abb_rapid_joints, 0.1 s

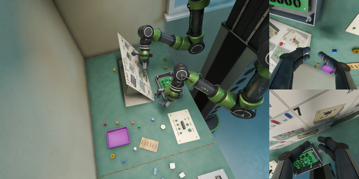R joints 17 -18 139 40 -106 120, 339 -228 122, 0 0 -100, -50 -86 0, 19, tips 0 -19 145, 12 18 147, -12 18 147. L joints -48 -15 130 -37 -110 -47, 366 22 99, 46 -31 -83, 10 95 -30, 20, tips 0 19 145, 12 -18 147, -12 -18 147. Torso joints 608. Base. Camera 592 390 926, -12 -51 -85, -92 38 -9
T_ROB_R: MoveAbsJ [16.8,-17.9,138.9,40.2,-105.6,120.2], vmax, fine, tool0;
T_ROB_R: g_MoveTo 19.5;
T_ROB_R: Set_thumb [0.0,-18.7,145.3];
T_ROB_R: Set_index [11.5,17.7,146.7];
T_ROB_R: Set_middle [-11.5,18.0,146.8];
T_ROB_L: MoveAbsJ [-48.3,-15.4,129.8,-36.6,-110.2,-47.5], vmax, fine, tool0;
T_ROB_L: g_MoveTo 20.4;
T_ROB_L: Set_thumb [0.0,19.3,145.4];
T_ROB_L: Set_index [11.5,-18.2,146.8];
T_ROB_L: Set_middle [-11.5,-18.0,146.6];
Set_torso [608.4];
Set_base [0.0,0.0,0.0];

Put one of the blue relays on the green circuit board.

T_ROB_R: g_MoveTo 19.3;
T_ROB_R: Set_thumb [0.0,-18.9,145.4];
T_ROB_R: Set_index [11.5,18.0,146.8];
T_ROB_R: Set_middle [-11.5,17.6,146.9];
T_ROB_L: MoveAbsJ [-45.6,-8.5,124.4,-47.4,-110.2,-79.9], vmax, fine, tool0;
T_ROB_L: g_MoveTo 20.3;
T_ROB_L: Set_thumb [0.0,20.0,145.3];
T_ROB_L: Set_index [11.5,-18.3,146.8];
T_ROB_L: Set_middle [-11.5,-18.1,146.5];
Set_base [0.1,0.1,0.0];
